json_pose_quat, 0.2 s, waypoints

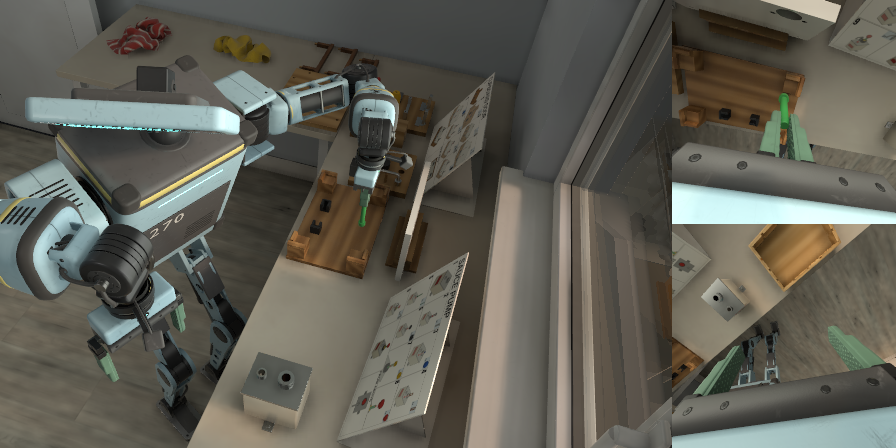R 450 -309 455, 0 0 -100, 0 -100 0, 110. L 351 364 249, 0 1 -100, 44 -90 0, 10. Base. Camera 935 -489 1234, -42 54 -72, 74 67 7
{"right": {"position": [0.450, -0.309, 0.455], "rotation": [0.000, 1.000, 0.000, 0.000], "gripper": 0.110}, "left": {"position": [0.351, 0.364, 0.249], "rotation": [0.002, -0.974, -0.226, -0.002], "gripper": 0.010}, "base": [0.000, 0.000, 0.000]}

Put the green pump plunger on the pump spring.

{"right": {"rotation": [0.000, 1.000, 0.000, 0.001]}, "left": {"position": [0.375, 0.305, 0.256], "rotation": [0.000, -0.974, -0.226, -0.002], "gripper": 0.000}, "base": [0.000, 0.000, -0.001]}
